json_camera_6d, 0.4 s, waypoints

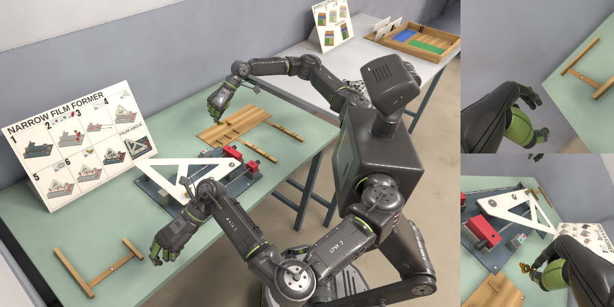R -57 -140 1402, -27 67 69, -55 48 -69, 0, tips 15 39 124, 17 52 125, 7 45 63, -10 43 56, -22 41 51. L -171 278 941, -16 83 54, 78 -23 58, 43, tips 15 -18 124, 24 -75 126, 6 -76 125, -10 -40 66, -21 -39 59. Base. Camera 980, 5 -74 -67
{"right": {"position": [-0.057, -0.140, 1.402], "rotation": [0.792, 0.562, -0.236, -0.546, 0.481, -0.686], "gripper": 0.000, "thumb": [0.015, 0.039, 0.124], "index": [0.017, 0.052, 0.125], "middle": [0.007, 0.045, 0.063], "ring": [-0.010, 0.043, 0.056], "little": [-0.022, 0.041, 0.051]}, "left": {"position": [-0.171, 0.278, 0.941], "rotation": [-0.605, -0.513, 0.609, 0.781, -0.230, 0.581], "gripper": 0.043, "thumb": [0.015, -0.018, 0.124], "index": [0.024, -0.075, 0.126], "middle": [0.006, -0.076, 0.125], "ring": [-0.010, -0.040, 0.066], "little": [-0.021, -0.039, 0.059]}, "base": [0.000, 0.000, 0.000]}

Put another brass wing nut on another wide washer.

{"right": {"position": [-0.068, -0.042, 1.290], "rotation": [0.667, 0.620, -0.412, -0.693, 0.315, -0.649], "gripper": 0.000, "thumb": [0.017, 0.052, 0.119], "index": [0.019, 0.039, 0.120], "middle": [0.007, 0.045, 0.063], "ring": [-0.010, 0.044, 0.056], "little": [-0.021, 0.041, 0.051]}, "left": {"position": [-0.171, 0.279, 0.941], "rotation": [-0.605, -0.513, 0.609, 0.781, -0.231, 0.581], "gripper": 0.043, "thumb": [0.014, -0.018, 0.124], "index": [0.024, -0.075, 0.126], "middle": [0.006, -0.076, 0.125], "ring": [-0.010, -0.040, 0.066], "little": [-0.021, -0.039, 0.059]}, "base": [0.000, 0.000, 0.000]}
